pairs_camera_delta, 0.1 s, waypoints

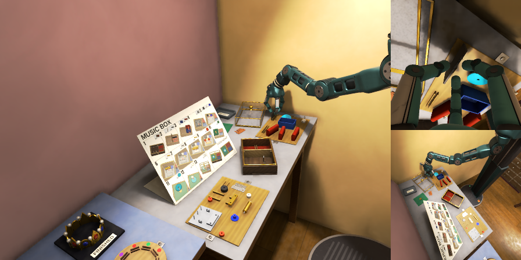R 451 -109 1531, 11 87 48, 83 18 -52, 26, tips 0 -21 152, 19 11 153, -18 10 152. Base. Camera 734, -10 -87 -48

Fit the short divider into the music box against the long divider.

position x=+1 y=+5 z=+3 rotation rx=+0.7 ry=-0.5 rz=-0.3 grip=-1 thumb thumb_x=+0 thumb_y=+0 thumb_z=+0 index index_x=+0 index_y=+0 index_z=+0 middle middle_x=+0 middle_y=+0 middle_z=+0
